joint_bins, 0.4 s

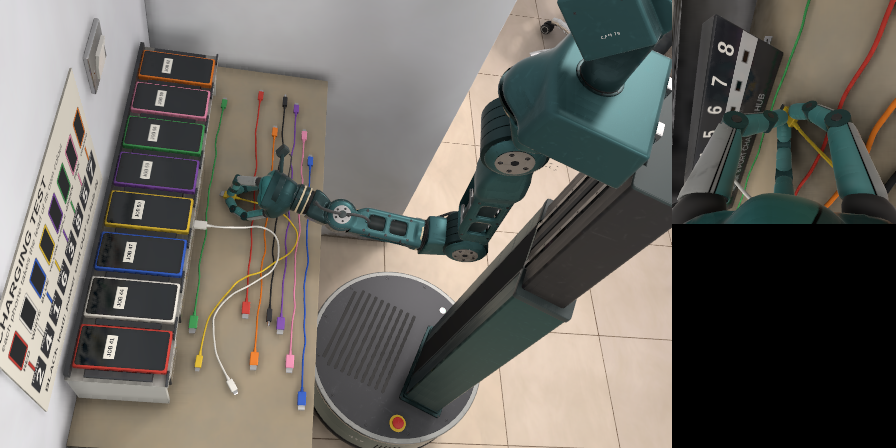R joints -17 -12 105 -114 -11 -67, 525 95 20, 83 11 -54, -54 -6 -84, 7, tips 0 -4 147, 13 8 151, -14 8 151. Torso joints 663. Base. Camera 205 733 1228, 7 -49 -87, -89 -41 17

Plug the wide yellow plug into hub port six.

129 128 145 219 132 36 0 128 128 128 128 128 128 128 128 128 128 128 128 128
